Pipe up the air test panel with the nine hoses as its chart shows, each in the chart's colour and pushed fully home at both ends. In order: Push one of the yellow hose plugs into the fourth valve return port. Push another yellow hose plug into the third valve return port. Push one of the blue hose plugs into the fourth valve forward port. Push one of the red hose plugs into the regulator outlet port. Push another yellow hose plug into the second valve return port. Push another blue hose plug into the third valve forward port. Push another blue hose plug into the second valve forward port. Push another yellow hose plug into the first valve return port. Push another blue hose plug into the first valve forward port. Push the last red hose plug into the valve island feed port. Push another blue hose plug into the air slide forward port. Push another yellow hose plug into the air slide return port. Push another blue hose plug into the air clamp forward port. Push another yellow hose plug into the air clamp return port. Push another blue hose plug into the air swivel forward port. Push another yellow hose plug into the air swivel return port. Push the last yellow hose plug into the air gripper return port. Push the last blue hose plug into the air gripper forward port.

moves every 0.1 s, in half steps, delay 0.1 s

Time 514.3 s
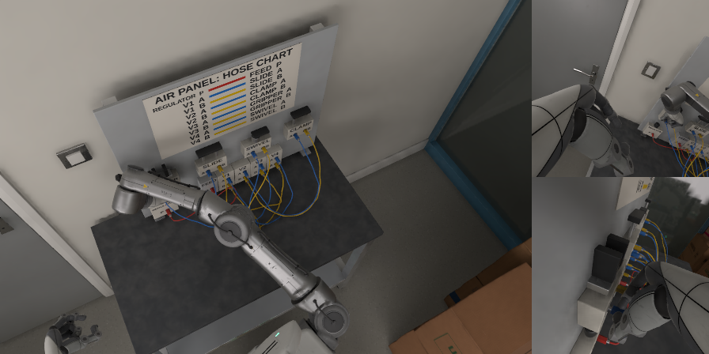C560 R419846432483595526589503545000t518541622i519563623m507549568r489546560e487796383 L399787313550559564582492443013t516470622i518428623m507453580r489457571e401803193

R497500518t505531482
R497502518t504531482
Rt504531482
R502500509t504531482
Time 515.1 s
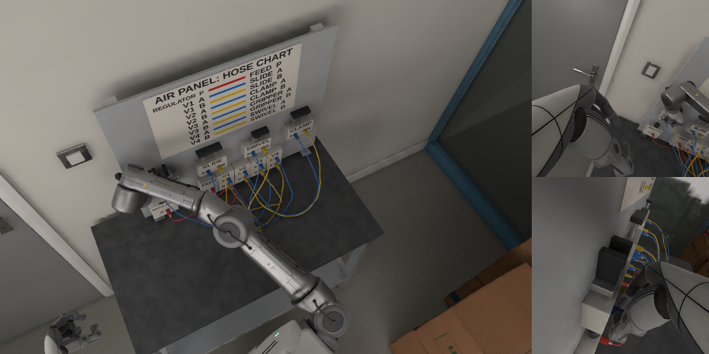C560 R419846433483595527589503545000t518541622i519563623m507549568r489546560e486797383 L399787313550559564582492443013t516470622i518428623m507453580r489457571e400803193

Rt504531482
Rt504531482
Rt501517492i503484491
Rt500501500i500499500
Rt500499500i500501500
hold
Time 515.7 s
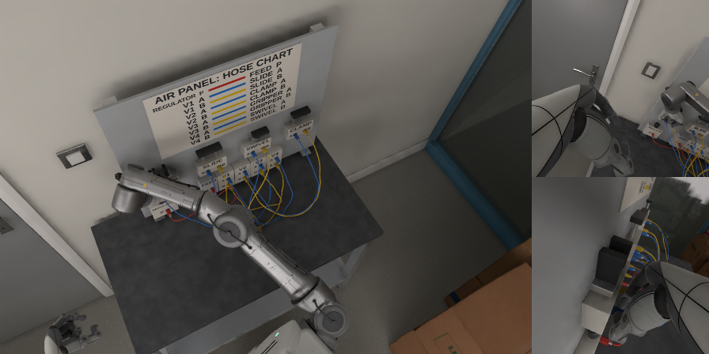C560 R419845433483595527589503545000t518541622i519563623m507549568r489546560e486797383 L399787313550559564582492443013t516470622i518428623m507453580r489457571e401803193

Rt500499500i500501500
Rt500499500i500501500
Rt499495500i499505500m500500501
Rt498489499i498510500m500499505r500498505
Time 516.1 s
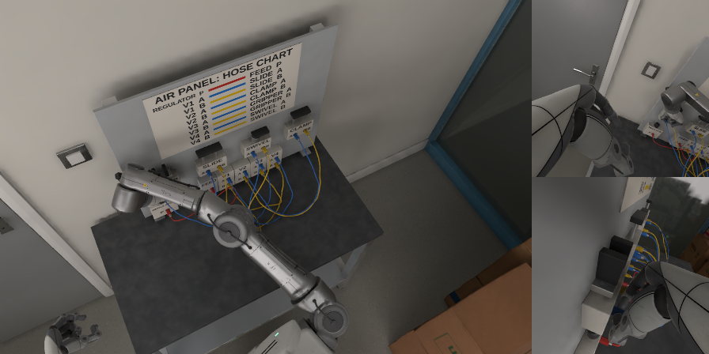C560 R419846434483595527589503545002t518539623i519564623m507549568r489546560e486797383 L399787313550559564582492443013t516470622i518428623m507453580r489457571e401803193

Ri499508500m500499506r500499506
Rt499496500i499504500m500500506r500499506
Ri499503501m500500506r501499505
R506498501m500499505r501499504
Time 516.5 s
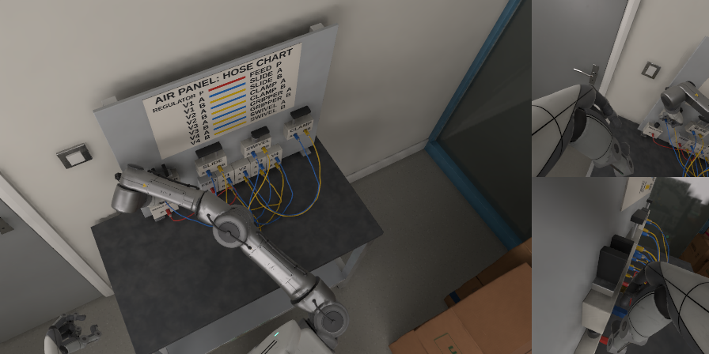C560 R418846433483595527589503545014t516529622i518571623m507548574r489545566e486797383 L399787313550559564582492443013t516470622i518428623m507453580r489457571e401803193

Ri499503501m500499504r500499503
hold
R506498498
R508494497i499503501
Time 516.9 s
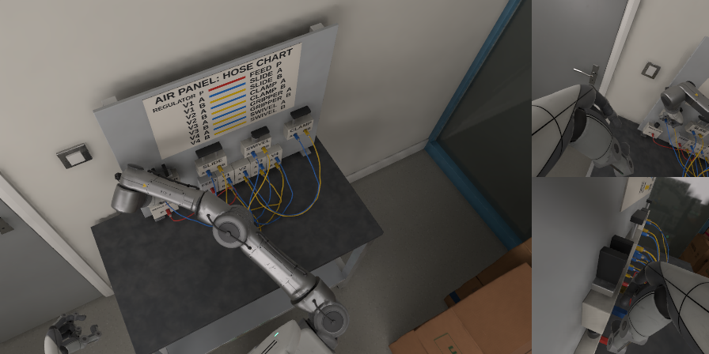C560 R418846433483595527589503545013t516530622i518571623m507547579r489543571e486797383 L399787313550559564582492443013t516470622i518428623m507453580r489457571e401803193

R509486493
R514480486
R522474473i500499500
R531470462498498501500i500497500
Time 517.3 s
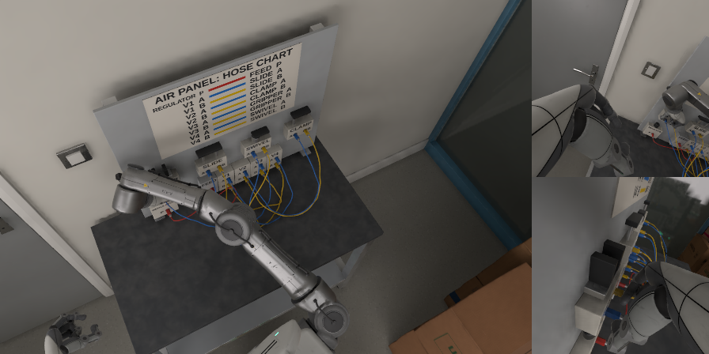C560 R420843431483595527589503545015t516530622i517574624m507547580r489543571e488794383 L399787313550559564582492443013t516470622i518428623m507453580r489457571e401803193

R545466451498494501500
R561464441498488501500e570428511
R572464440496480501500
R583464444493474501500i500500499
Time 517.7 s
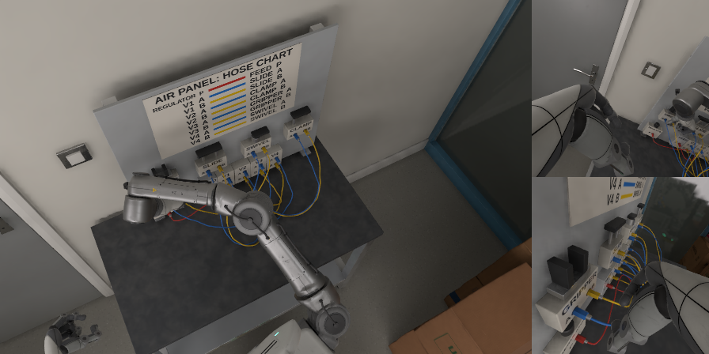C560 R430836420480595526586504552013t516530622i518571624m507547580r489543571e500780386 L399787313550559564582492443013t516470622i518428623m507453580r489457571e401803193

R591466453493468501500
R594466461493466501500
R597466468493464501500
R601468476493464501500
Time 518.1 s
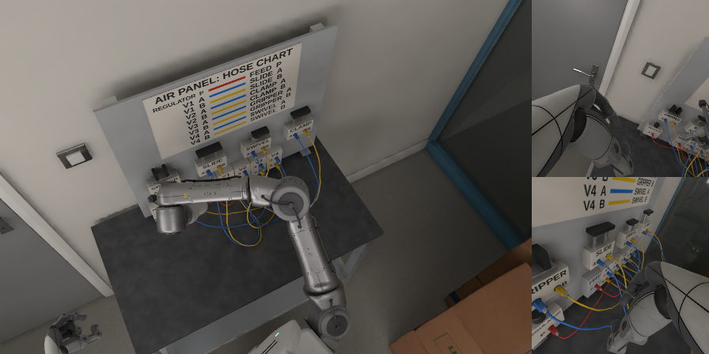C560 R449829410473595517570507571013t516530622i518571623m507547580r489543571e525767391 L399787313550559564582492443013t516470622i518428623m507453580r489457571e401803193

R602470483494464502500e630488519
R603470492494464502500e635500515
R604470496493464501500
R604470502494464499500
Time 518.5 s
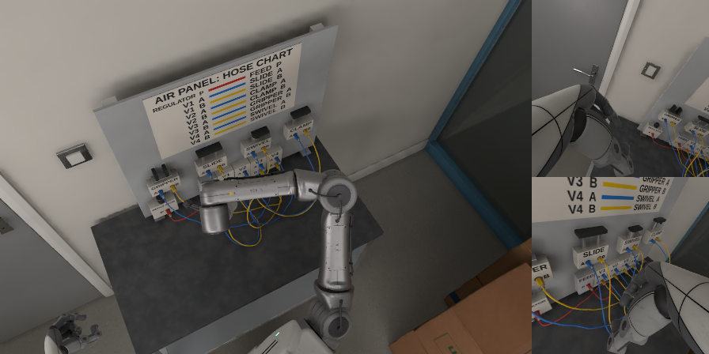C560 R471822406468594506548511587013t516530622i518571623m507547580r489543571e555764395 L399787313550559564582492443013t516470622i518428623m507453580r489457571e401803193

R604472509496464501500
R605474513496464501500
R605476519494464502500
R601476521494464502500
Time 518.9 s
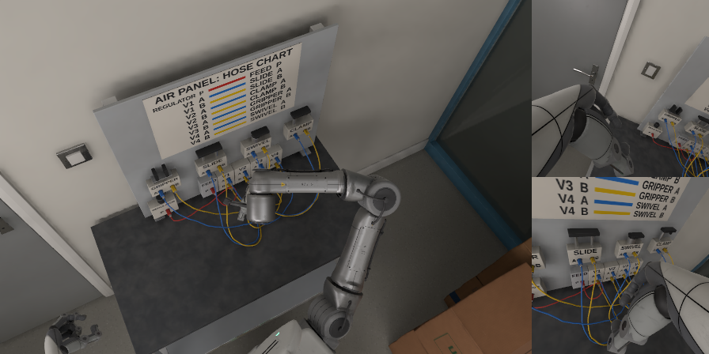C560 R493816407467594494522514596013t516530622i518571623m507547580r489543571e586774397 L399787313550559564582492443013t516470622i518428623m507453580r489457571e401803193

R600476525496464501500
R599476528496464501500
R594478528496466501500
R581482525496470501500
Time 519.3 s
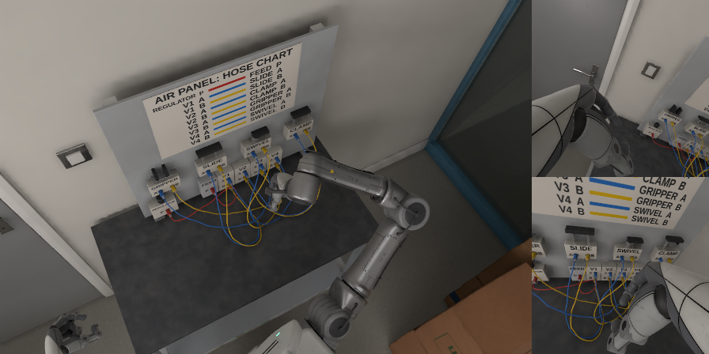C560 R515811413468593481495518598013t516530622i518571623m507547580r489543571e611791394 L399787313550559564582492443013t516470622i518428623m507453580r489457571e401803193

R560486521497478500500
R540490514498486501500
R522494505500492500500
R510496500
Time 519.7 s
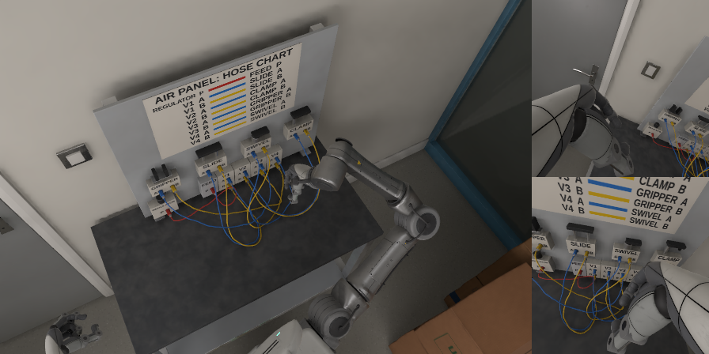C560 R527809417470592475480520596013t516530622i518571623m507547580r489543571e621800391 L399787313550559564582492443013t516470622i518428623m507453580r489457571e401803193

hold
hold
hold
hold
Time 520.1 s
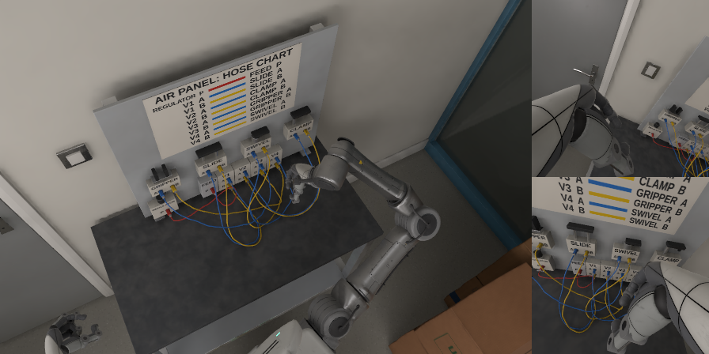C560 R527809417471592475480520596013t516530622i518571623m507547580r489543571e621801390 L399787313550559564582492443013t516470622i518428623m507453580r489457571e401803193

hold
hold
R500498497
hold
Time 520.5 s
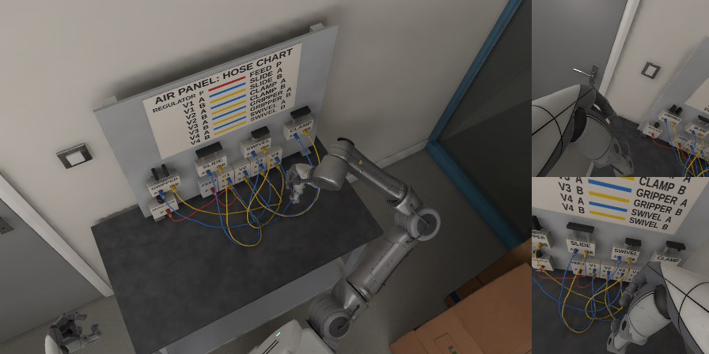C560 R527809417471592475480520596013t516530622i518571623m507547580r489543571e621801390 L399787313550559564582492443013t516470622i518428623m507453580r489457571e401803193

hold
hold
hold
hold
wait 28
done
